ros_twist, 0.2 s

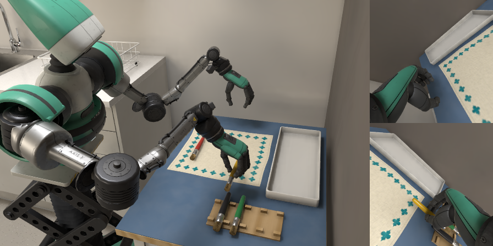R 562 -3 71, 0 0 -100, 100 -5 0, 10, tips 16 32 125, 21 58 126, 4 57 125, -13 53 122, -27 53 109. L 553 377 111, -1 0 -100, -98 18 1, 44, tips 15 -18 124, 21 -76 125, 4 -76 125, -12 -77 122, -28 -79 109. Base. Camera 605 -842 705, -19 85 -49, 98 19 -6

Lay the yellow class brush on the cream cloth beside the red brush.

right_twist: {linear: {x: -0.138, y: 0.254, z: 0.007}, angular: {x: 0.00, y: 0.00, z: 0.00}}
right_gripper: {position: 0.000}
right_thumb: {thumb_x: 0.000, thumb_y: 0.000, thumb_z: 0.000}
right_index: {index_x: 0.000, index_y: 0.000, index_z: 0.000}
right_middle: {middle_x: 0.000, middle_y: 0.000, middle_z: 0.000}
right_ring: {ring_x: 0.000, ring_y: 0.000, ring_z: 0.000}
right_little: {little_x: 0.000, little_y: 0.000, little_z: 0.000}
left_twist: {linear: {x: 0.000, y: 0.000, z: 0.000}, angular: {x: 0.00, y: 0.00, z: 0.00}}
left_gripper: {position: 0.044}
left_thumb: {thumb_x: 0.000, thumb_y: 0.000, thumb_z: 0.000}
left_index: {index_x: 0.000, index_y: 0.000, index_z: 0.000}
left_middle: {middle_x: 0.000, middle_y: 0.000, middle_z: 0.000}
left_ring: {ring_x: 0.000, ring_y: 0.000, ring_z: 0.000}
left_little: {little_x: 0.000, little_y: 0.000, little_z: 0.000}
cmd_vel: {linear: {x: 0.000, y: 0.000}, angular: {z: 0.00}}
